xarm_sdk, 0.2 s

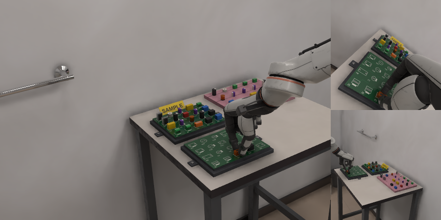R 547 209 43, 5 1 -100, 100 -2 5, 0, tips 20 55 175, 23 80 178, 9 64 90, -15 61 80, -32 59 72. Base. Camera -234 803 654, 81 -39 -44, -46 -88 -8
arm.set_servo_cartesian([546.8, 209.1, 42.8, 177.2, -0.6, 89.0])
arm.set_gripper_position(0)
arm.move_thumb(20.4, 54.7, 175.1)
arm.move_index(22.7, 80.1, 177.9)
arm.move_middle(9.4, 63.8, 89.6)
arm.move_ring(-14.7, 61.3, 79.8)
arm.move_little(-31.5, 59.2, 72.5)
base.move(0.0, 0.0, 0.0)

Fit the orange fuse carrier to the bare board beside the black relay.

arm.set_servo_cartesian([546.4, 208.8, 42.1, 177.8, -0.2, 89.0])
arm.move_thumb(27.5, 98.6, 153.0)
arm.move_index(32.7, 35.2, 153.0)
arm.move_middle(9.4, 63.7, 88.8)
arm.move_ring(-14.1, 61.1, 79.8)
arm.move_little(-30.9, 59.1, 72.4)
base.move(-0.1, 0.0, 0.0)
